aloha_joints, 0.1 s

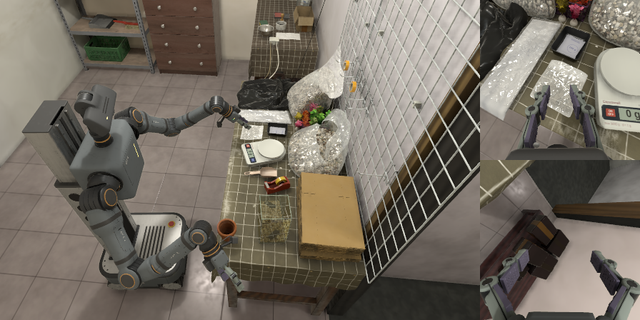R joints 20 37 115 5 -103 139, 547 -444 72, 47 -51 -72, 47 -55 69, 106. L joints 25 36 108 23 -91 26, 609 398 79, 64 20 -74, 33 -94 3, 37. Torso joints 485. Camera 569 -805 1132, 0 67 -75, 100 -1 0
[0.441, 0.637, 1.882, 0.409, -1.585, 0.452, 0.35, 0.344, 0.638, 2.006, 0.096, -1.798, 2.420, 1.00, 0.485]

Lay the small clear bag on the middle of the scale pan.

[0.423, 0.648, 1.894, 0.400, -1.576, 0.445, 0.35, 0.344, 0.638, 2.006, 0.095, -1.798, 2.420, 1.00, 0.485]
